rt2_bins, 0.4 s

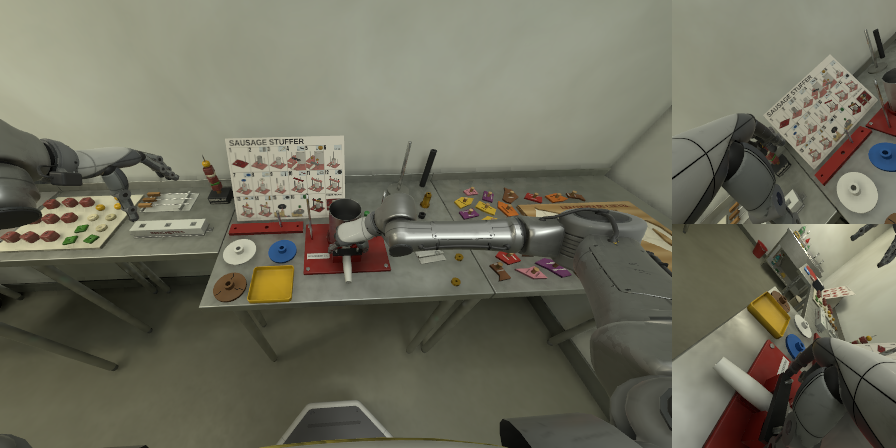R 565 -62 63, 24 2 -97, 6 100 3, 64, tips 10 -3 134, 16 103 136, 7 49 68, -11 47 60. L 555 380 314, 17 -5 -98, -95 25 -17, 104, tips 9 10 133, 25 -112 135, 6 -113 135, -11 -113 131. Base. Head -3 46. Camera 135 -3 636, 69 -4 -72, -5 -100 0

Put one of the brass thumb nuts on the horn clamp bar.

0 128 128 128 128 128 128 86 127 125 128 128 132 128 128 127 134 128 128 132 128 128 128 128 128 128 0 128 128 128 128 128 128 128 128 128 128 128 128 128 128 128 128 128
